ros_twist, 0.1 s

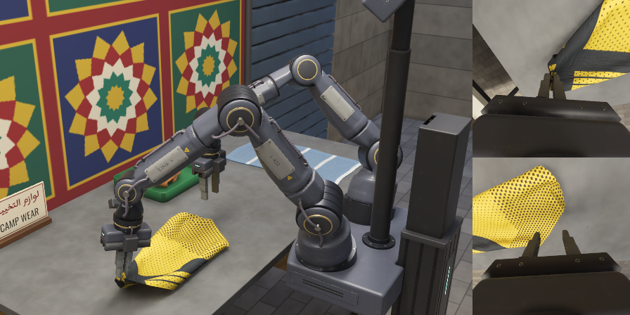R 459 116 936, 0 -1 -100, 1 -100 1, 45. L 430 523 895, 8 14 -99, -49 -86 -16, 6. Base. Camera -469 1388 1714, 51 -77 -39, -83 -55 1

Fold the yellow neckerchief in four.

right_twist: {linear: {x: -0.004, y: -0.005, z: 0.001}, angular: {x: 0.00, y: 0.00, z: 0.00}}
right_gripper: {position: 0.045}
left_twist: {linear: {x: -0.001, y: -0.005, z: 0.003}, angular: {x: 0.00, y: 0.00, z: 0.00}}
left_gripper: {position: 0.004}
cmd_vel: {linear: {x: 0.000, y: 0.000}, angular: {z: 0.00}}
